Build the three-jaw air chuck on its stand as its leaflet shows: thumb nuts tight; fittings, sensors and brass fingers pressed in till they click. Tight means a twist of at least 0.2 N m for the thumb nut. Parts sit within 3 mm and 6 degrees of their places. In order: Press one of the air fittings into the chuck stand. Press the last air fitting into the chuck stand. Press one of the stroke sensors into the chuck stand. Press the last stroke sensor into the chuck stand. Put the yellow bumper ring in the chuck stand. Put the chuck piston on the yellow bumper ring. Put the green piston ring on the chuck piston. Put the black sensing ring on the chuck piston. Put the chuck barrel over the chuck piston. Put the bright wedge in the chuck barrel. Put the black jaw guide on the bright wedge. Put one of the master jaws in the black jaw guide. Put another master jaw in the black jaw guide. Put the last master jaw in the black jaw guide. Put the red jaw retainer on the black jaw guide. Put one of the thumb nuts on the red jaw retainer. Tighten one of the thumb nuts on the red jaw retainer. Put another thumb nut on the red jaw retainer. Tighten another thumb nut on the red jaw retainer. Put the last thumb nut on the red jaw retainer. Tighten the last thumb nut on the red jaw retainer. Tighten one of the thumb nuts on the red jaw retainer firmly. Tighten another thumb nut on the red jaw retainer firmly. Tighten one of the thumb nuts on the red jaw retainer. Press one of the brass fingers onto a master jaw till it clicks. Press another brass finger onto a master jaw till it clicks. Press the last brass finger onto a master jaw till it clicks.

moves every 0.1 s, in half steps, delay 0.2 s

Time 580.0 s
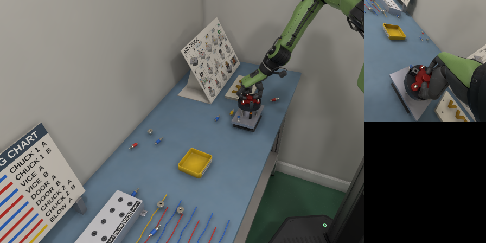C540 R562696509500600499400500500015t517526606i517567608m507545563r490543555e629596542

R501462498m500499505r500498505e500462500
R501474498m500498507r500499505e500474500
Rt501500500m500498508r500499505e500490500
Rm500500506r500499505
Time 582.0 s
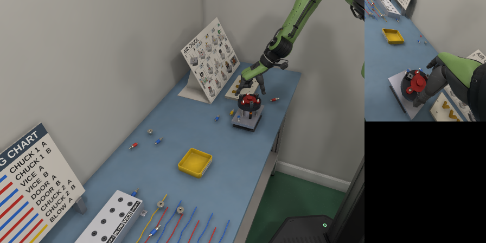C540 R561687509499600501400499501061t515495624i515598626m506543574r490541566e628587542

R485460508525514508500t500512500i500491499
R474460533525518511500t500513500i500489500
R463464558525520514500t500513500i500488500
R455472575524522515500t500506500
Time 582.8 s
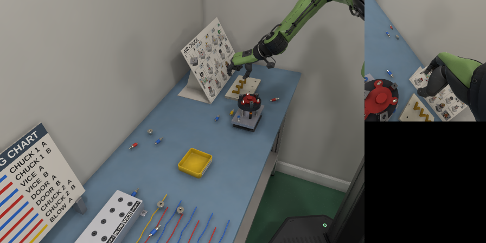C540 R548675531489594533405480525029t515516625i515577625m506543574r490541565e635599540

R447538576505530507500t500501500i500499500
R438558549497528500500t500506499i500494499m500500499r500500498
R433568516490520496500t500501500i500499500m500501500r500500499
R431568485487512494500t500505499i500495499m500500499r500500499
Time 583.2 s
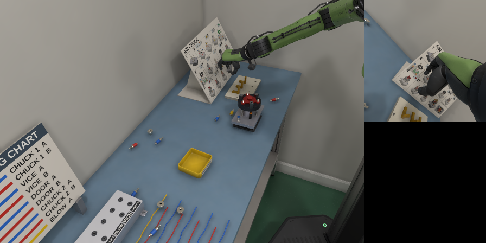C540 R538683546493592538414475544025t515518624i515574625m506543574r490541566e635628526

R434562460485506492500t500499500i500502500m500500501r500500501
R435554440484500494500
R436544430484494494500
R437536423486492495500
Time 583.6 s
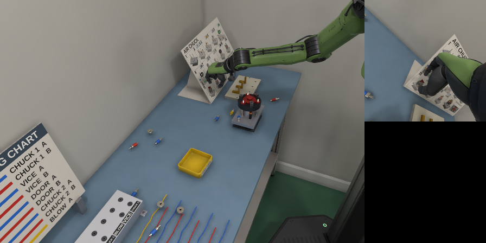C540 R524697539500596527415486551022t515521624i515572625m506543574r490541566e619645509

R438528419487490494500
R438522416487488494500
R439516415488488495500
R442512412487486497500
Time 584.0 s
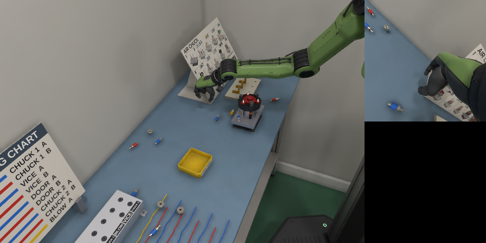C540 R513703524503598519412494547024t515520624i515573625m506543574r490541566e608649498

R443506410489486498500
R444500409490484496500
R446496407490484496500
R449492407491484498500
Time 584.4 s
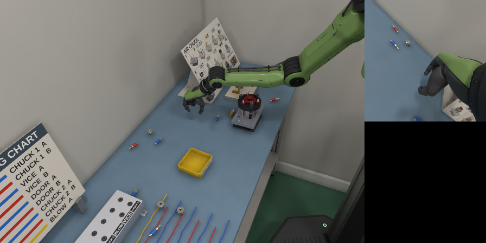C540 R501705505504599510408500538024t515520624i515573625m506543574r490541566e596650486

R450488405491482498500
R453484405493482499500
R454480404493482499500
R456476405493480499500
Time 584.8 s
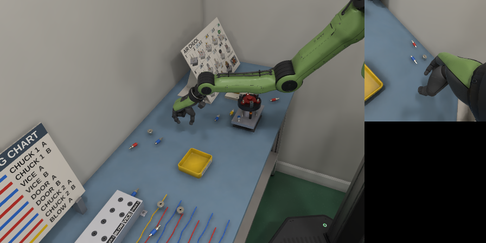C540 R489703483506600504403505524024t515520624i515573625m506543574r490541566e583647472

R458472405494480500500
R463470403494480500500
R465468403494480500500
R467464402496478502500
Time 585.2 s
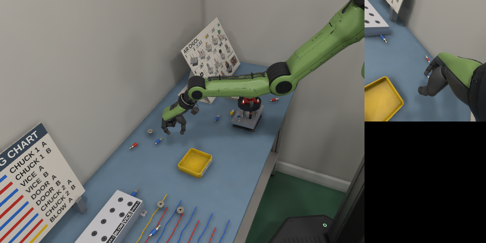C540 R481698465506600501401506511024t515520624i515573625m506543574r490541566e576643464

R470462404496478502500
R473458404496478502500
R477456402497478503500
R481456403497476503500
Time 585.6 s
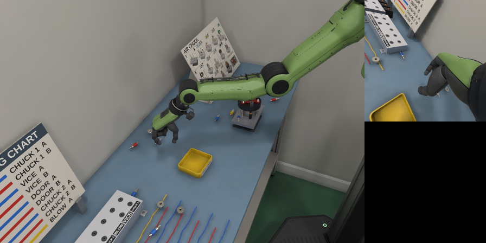C540 R474691445505600499400505495024t515520624i515573625m506543574r490541566e569637455

R482454405499476502500
R484450406500476503500
R488452410499478504500
R495454415499478504500
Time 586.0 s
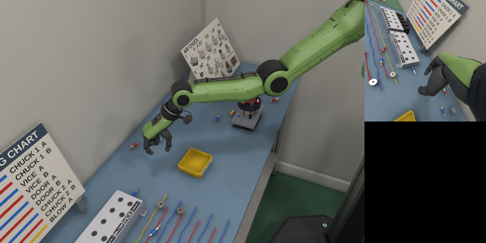C540 R469680422504600499403503476024t515520624i515573625m506543574r490541566e562627443

R497458425500480503500
R499464438500484503500
R500470449500486503500
R503476457500488503500
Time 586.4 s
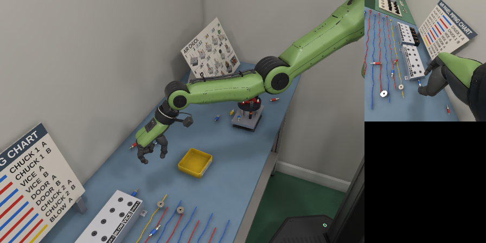C540 R468671407501600500407501462024t515520624i515573625m506543574r490541566e560620436

R501482472
R502494486500496500500
R501498496
hold
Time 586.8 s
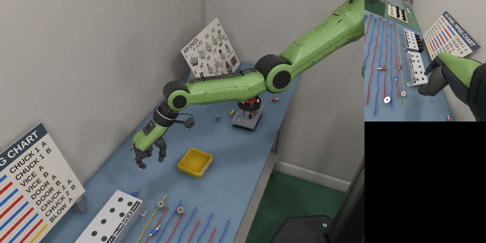C540 R468667400500600500410500457024t515520624i515573625m506543574r490541566e559617433

hold
R500502500
R500510500e500510500
R500522500e500524500
R499534502e500536500
